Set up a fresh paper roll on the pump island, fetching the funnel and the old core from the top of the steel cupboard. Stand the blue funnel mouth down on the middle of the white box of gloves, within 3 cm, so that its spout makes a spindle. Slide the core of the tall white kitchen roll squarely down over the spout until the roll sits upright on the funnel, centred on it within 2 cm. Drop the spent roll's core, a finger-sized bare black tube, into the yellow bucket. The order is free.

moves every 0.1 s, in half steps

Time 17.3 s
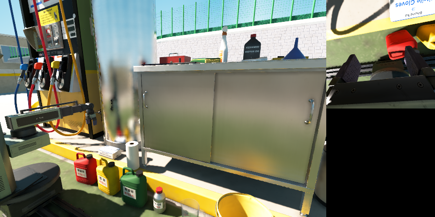C513 R313629646500600500588500452094e301580625

R500500500500500500460
R501500503505500498460
R502500507511500493460
R501498509519502490500
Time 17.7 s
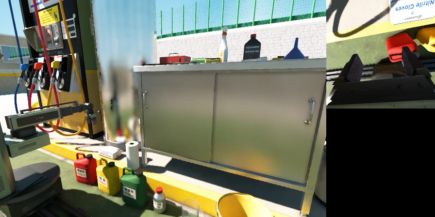C513 R313629647502600504588500452083e300580624

R502494511524502487464
R502492511524500485500
R503492510524500487500
R502492507519502490500
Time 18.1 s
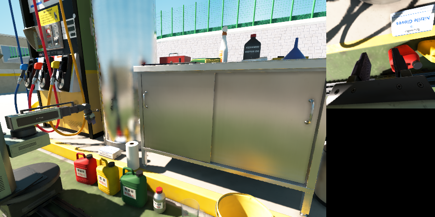C513 R314627650513596523587500451047e296580617

R500494506513502492500
R501494504508500496500
hold
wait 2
R500498500
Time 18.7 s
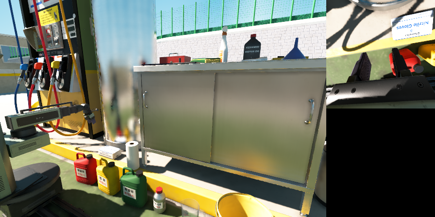C513 R314626650516595528587500451047e294580615

R500492500
R500486500e498486499
R500478500e498478499
R500470500e498470499
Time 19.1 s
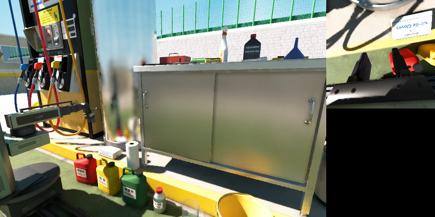C513 R314623650516595528587500451047e294577615

R500462500e499462497
R500456500e499460497
R500448500e498456495
R500442500e496458494
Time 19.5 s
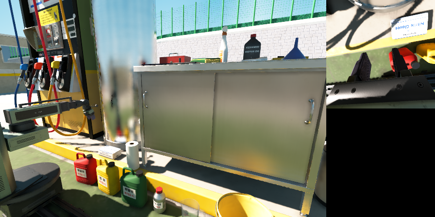C513 R314614650516595528587500451047e294568615

R500444500e498458495
R500444500e499458497
R500446500e498458499
R500444500e499458497
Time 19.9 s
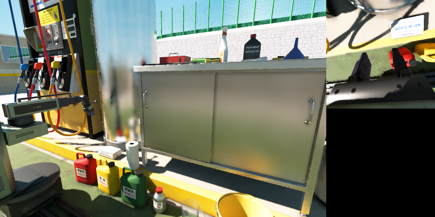C513 R314605650516594529587500451047e294558615

R500446500e499458497
R500446500e499458497
R500446500e499458497
R500446500e499458497
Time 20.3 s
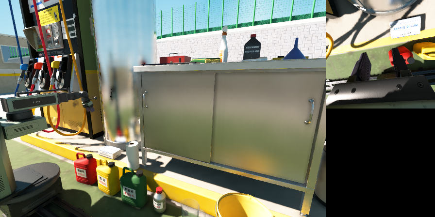C513 R314594650516594529587500451047e294548615

R500444500e499458497
R500444500e499458497
R500444500e499458497
R500444500e499458497
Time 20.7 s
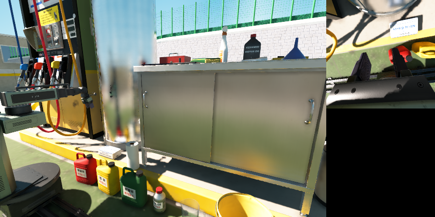C513 R314584650516594529587500451047e294538615

R500444500e499458497
R500444500e498458499
R500446500e498458499
R500446500e498458499
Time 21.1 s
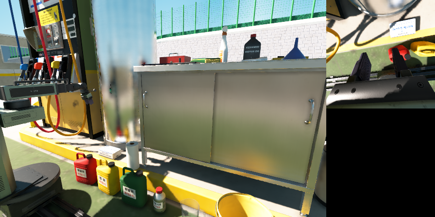C513 R314574650516594529587500451047e294528615

R500444500e499458497
R500446500e498458499
R500446500e498458499
R500446500e499458497
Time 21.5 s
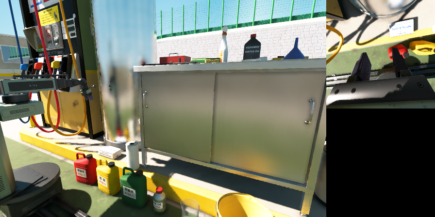C513 R314564650516594529587500451047e294518615

R500444500e499458497
R500446500e498458499
R500446500e498458499
R500448500e500458500
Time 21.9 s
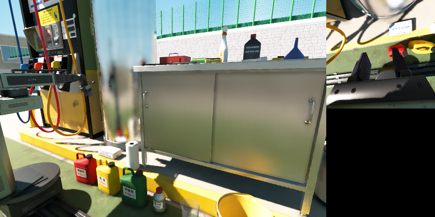C513 R314555650516594529587500451047e294508615

R500452500e500458500
R500460500e501460503
R500472500e501470503
R500484500e500484500
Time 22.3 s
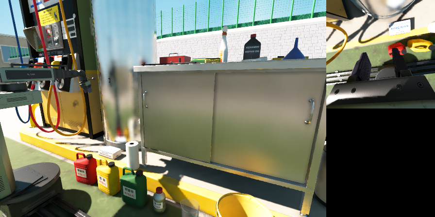C513 R314545650516595528587500451047e294499615

R500494500
hold
hold
hold
R500498500
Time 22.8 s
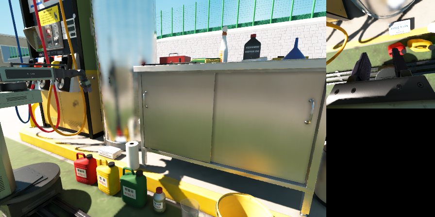C513 R314544650516595528587500451047e294498615

R500494500
R500488500e498488499
R500480500e498480499
R500472500e498474499
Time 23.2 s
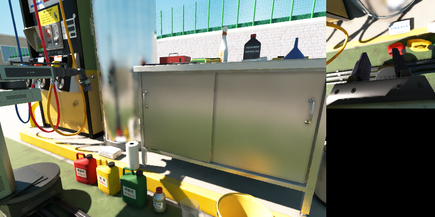C513 R314541650516595528587500451047e294496615

R500466500e500466500
R500460500e499462497
R500452500e499458497
R500446500e498456495
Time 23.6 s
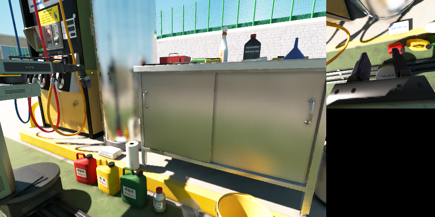C513 R314532650516595528587500451047e294487615

R500444500e498458495
R500446500e497458497
R500444500e499458497
R500446500e498458499
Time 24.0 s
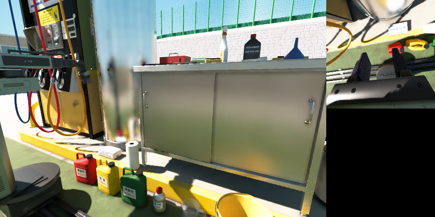C513 R314522650516594529587500451047e294477615

R500444500e499458497
R500444500e499458497
R500444500e499458497
R500444500e498458499
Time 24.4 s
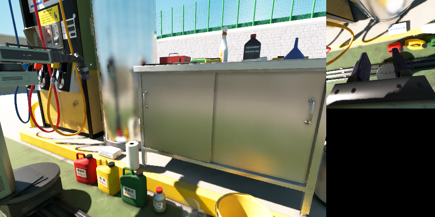C513 R314512650516594529587500451047e294467614

R500444500e498458499
R500444500e498458499
R500446500e500458500
R500446500e500458500
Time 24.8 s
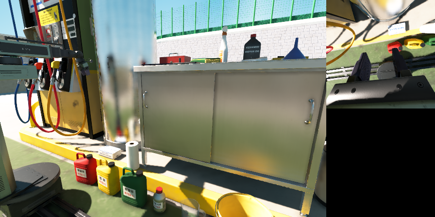C513 R314503650516594529587500451047e294457614

R500446500e500458500
R500446500e500458500
R500446500e500458500
R500444500e499458497
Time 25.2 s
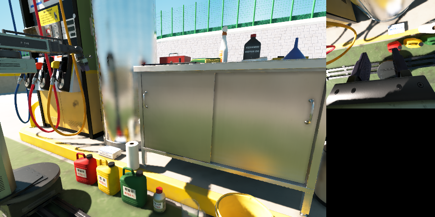C513 R314492650516594529587500451047e294447615

R500446500e498458499
R500444500e498458499
R500446500e500458500
R500444500e498458499
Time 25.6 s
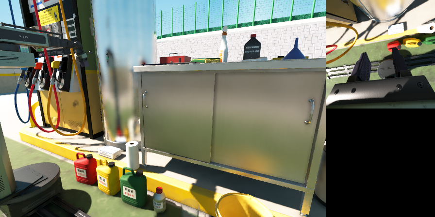C513 R314482650516594529587500451047e294437614

R500446500e500458500
R500446500e500458500
R500446500e500458500
R500446500e500458500
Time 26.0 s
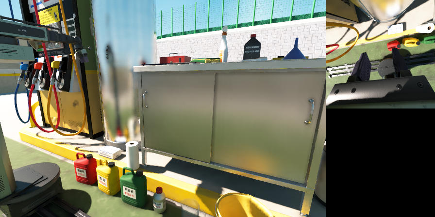C513 R314473650516594529587500451047e294427615

R500450500e500458500
R500456500e501458503
R502466501e501466503
R500478500e500478500
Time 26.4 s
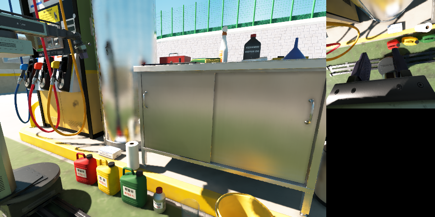C513 R314463650516595528587500451047e294418615

R500490500e498490499
hold
hold
hold
B500496500
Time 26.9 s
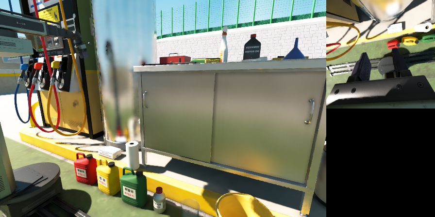C513 R314463650516595528587500451047e294416615

B500490500
B500483500
B500476500
B500469500
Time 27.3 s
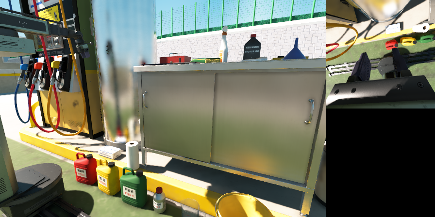C513 R320463647516595528587500451047e300416612

B500464500
B500459500
B500453500
B500448500
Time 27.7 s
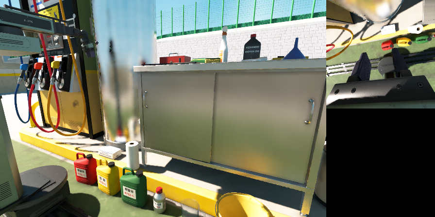C513 R339463637516595528587500451047e316416603

B500444500
B501440501
B501437501
B499434500
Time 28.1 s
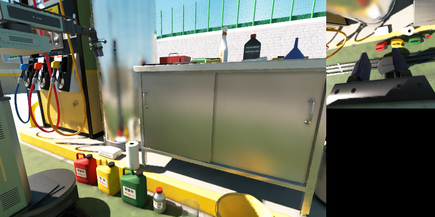C513 R363463624516595528587500451047e340416591

B499432500
B501431500
B501430500
B500429500
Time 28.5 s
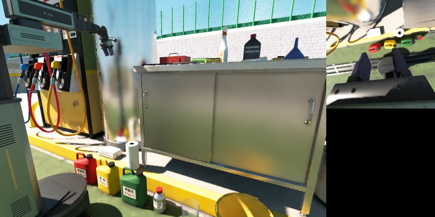C513 R390463609516595528587500451047e367416576

R499498497 B500430500
B500432500
B500433500
B500435501
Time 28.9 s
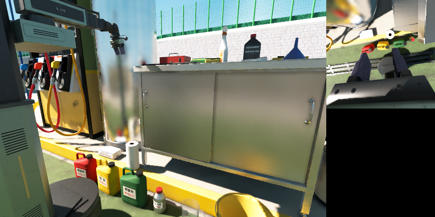C513 R417463594516595528587500451047e394416561

B500438501
B500442500
B500446500
B500451500
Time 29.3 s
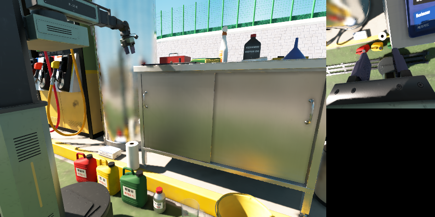C513 R439463582515595528587500451047e417416548

B500456500
B500462500
B500467500
B500473500
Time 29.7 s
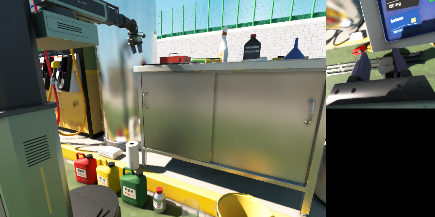C513 R454463574515595528587500451047e433416540

B500480500
B500486500
B500493500
hold
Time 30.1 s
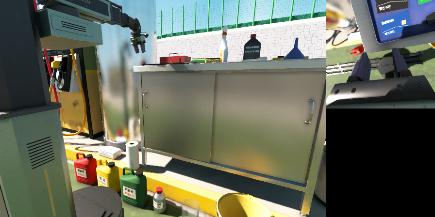C513 R459463572515595528587500451047e439416537

hold
R523500502500504500500
R552500504500506500500
R574500508503508499500
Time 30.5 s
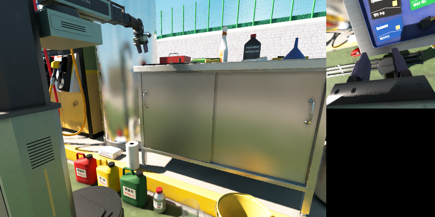C513 R466463572516595528586500448047e443416538

R586498510503512499500
R590498509501514498500
R593498508501512496500
R593498508501512496500
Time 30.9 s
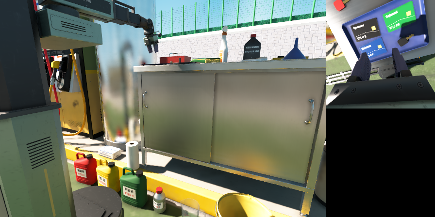C513 R486462574520594527580500441047e459416541

R591498507501512498500
R591498507503512499500
R590498509503512499500
R580498508501512498500
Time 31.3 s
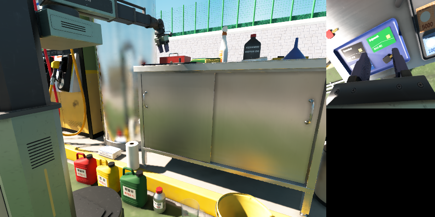C513 R506462576523594527575500433047e476416545

R566498505501510498500
R548498502501508498500
R533498501
R518500502501502498500
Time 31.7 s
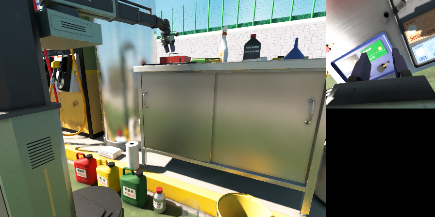C513 R516462577525593526571500430047e486416547

hold
hold
R522500514
R549500530500502500500
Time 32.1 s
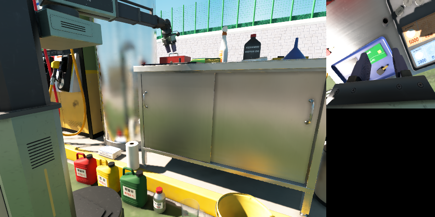C513 R520462579526593526571500429047e488416548

R571500545500504500500
R580500550
R562500539500502500500
R538500524
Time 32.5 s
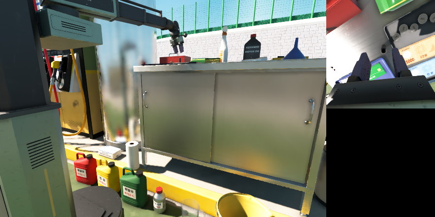C513 R535462588526593525569500428047e503416558

R517498511
hold
hold
hold
R500504500
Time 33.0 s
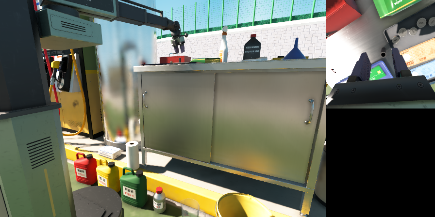C513 R536462589526593525569500428047e505416560

R500516500e498516499
R500532500e498532499
R500546500e500540500
R500554500e501544503
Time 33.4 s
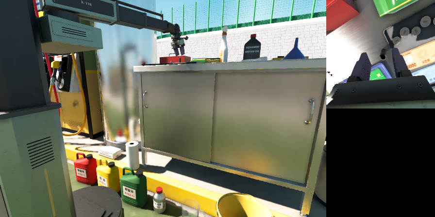C513 R536467589526593525569500428047e505423560

R500554500e502544501
R500552500e500542500
R500546500e497542497
R500530500e495532496
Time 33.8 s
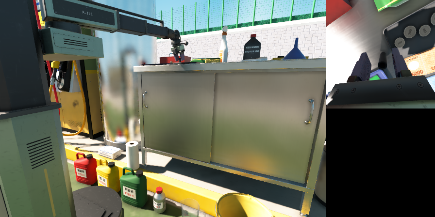C513 R536478589526593525569500428047e505433560

hold
hold
hold
R500500500
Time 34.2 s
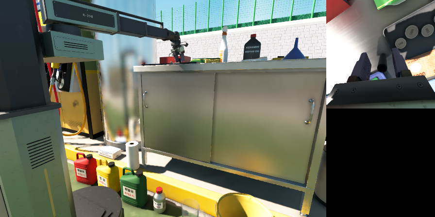C513 R536480589526593525569500428047e505434560

hold
R500500500501500498466
hold
hold
hold
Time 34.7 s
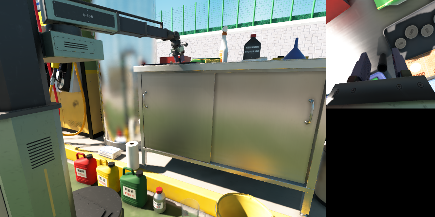C513 R536479589527593525569500428047e505434560

hold
hold
hold
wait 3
R500498500
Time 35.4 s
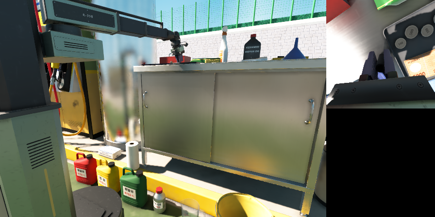C513 R536479589527593525569500428016e505434560

R500486500e501486498
R500468500e501470498
R500454500e499458497
R500450500e499456497
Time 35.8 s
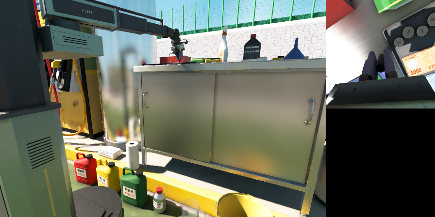C513 R536475589527593525569500428016e505428560

R500452500e501456498
R500462500499500502500e502462501
R500480500e502480501
hold
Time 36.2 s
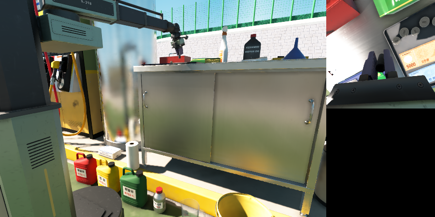C513 R536465589527593525569500428016e505420560

hold
R492502474500504500500
R486502446500508500500
R477500422499510502500
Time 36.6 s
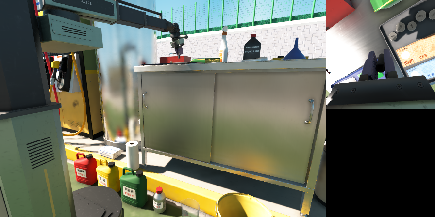C513 R534466583527593525567500426016e503421554

R473502410499512502500
R473502403499512502500
R471500403497512501500
R473500403497512501500
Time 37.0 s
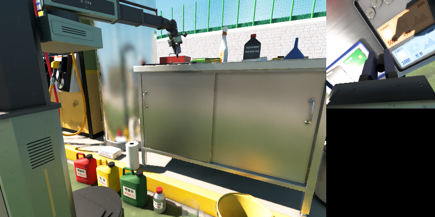C513 R528466562528593522560500420016e495421536

R473502403497512501500
R472502401499514502500
R471502403499514502500
R471500403497512501500
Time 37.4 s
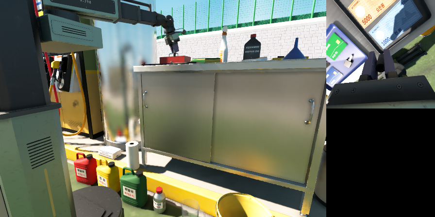C513 R523466543529594519553501415016e487421517

R471502403497512501500
R471502404497512503500
R471502404497512503500
R471500404499512502500
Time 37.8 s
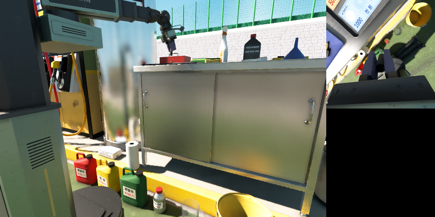C513 R515467518529594515544500410016e479421499

R471500403499514502500
R471502403497514501500
R473502405497512501500
R475500417497510501500
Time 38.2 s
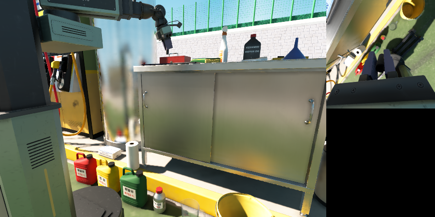C513 R509467497530595512535501406016e471421482

R479500429497510501500
R485502448
R489502464500504500500
R494500481
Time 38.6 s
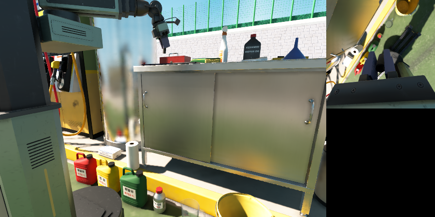C513 R505467484530595510530500405016e466421472

hold
hold
hold
B500499500
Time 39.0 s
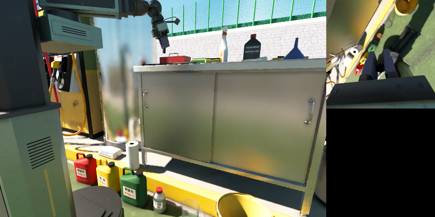C513 R505467484530595509529500404016e466421472

B500495500
B500487500
R503500499 B500478500
B500469500
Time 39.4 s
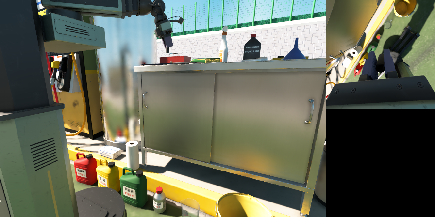C513 R511467480530595509529500404016e471421469

B500461500
B500454500
B500448500
B500443500
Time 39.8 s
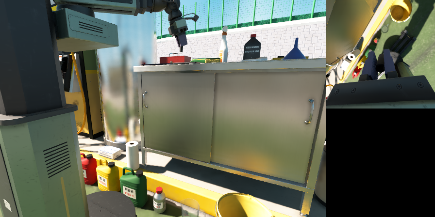C513 R527467472530595509529500404016e488421460

B500439500
B500436500
B500433500
B500432500
